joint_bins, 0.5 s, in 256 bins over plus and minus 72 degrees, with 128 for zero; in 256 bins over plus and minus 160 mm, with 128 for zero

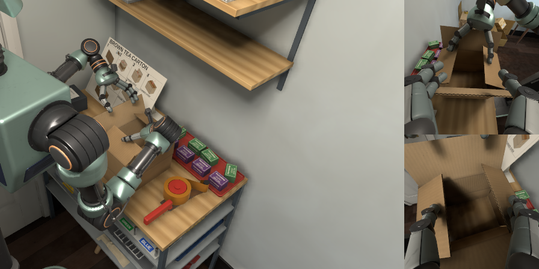R joints 6 -2 109 39 -91 30, 505 -75 229, 30 66 -69, 93 -37 5, 126, tips 0 -70 147, 12 74 146, -12 76 146. L joints 30 0 81 62 -110 17, 525 41 296, -16 -83 -53, -99 15 6, 99, tips 0 59 146, 12 -59 146, -12 -55 147. Torso joints 911. Base. Camera -311 -688 1178, 68 31 -67, 53 -83 16

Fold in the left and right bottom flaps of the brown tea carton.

130 125 126 120 124 127 255 128 124 127 128 128 128 128 127 128 123 148 125 150 137 122 203 128 128 128 128 128 128 128 128 128 128 128 128 128
